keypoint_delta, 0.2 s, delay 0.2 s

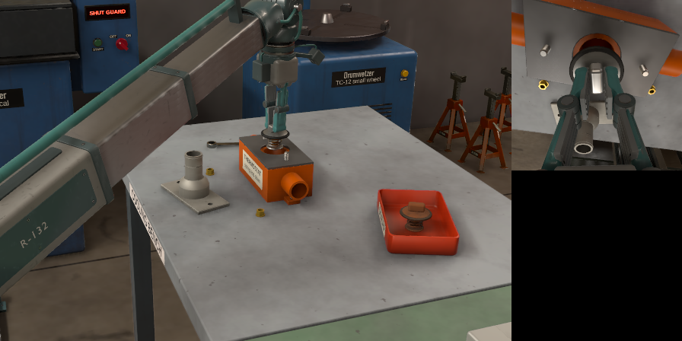R 46 505 1391, 0 100 0, 57 0 -82, 13. Base. Camera 635, 1 40 92, 100 -2 0

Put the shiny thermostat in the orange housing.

R500535500508500490493500511 B500500500
